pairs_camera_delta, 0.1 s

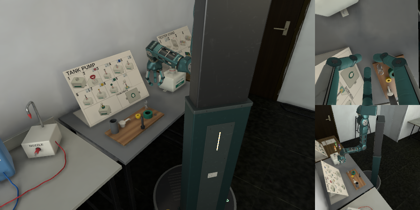R -13 -137 1238, 4 83 55, 2 55 -83, 31, tips 0 -24 152, 21 12 153, -21 12 153. Base. Camera 692, -3 -84 -54

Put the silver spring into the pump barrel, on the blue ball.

position x=-23 y=+38 z=-24 rotation rx=-0.4 ry=-0.1 rz=+0.2 grip=+1 index index_x=+0 index_y=+0 index_z=+0 middle middle_x=+1 middle_y=+0 middle_z=+0 | base forward=+0 left=+0 turn_left=+0.0
